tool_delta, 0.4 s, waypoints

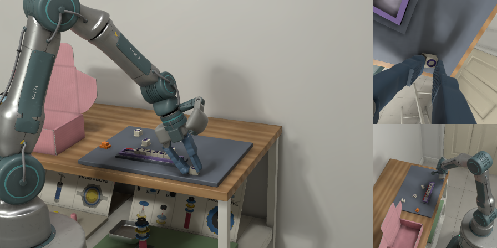R 13 698 1567, 39 92 -8, 90 -40 -18, 19. Base. Camera 739, -1 34 94, 100 2 0

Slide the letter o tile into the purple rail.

R505510468500501499497 B501500500
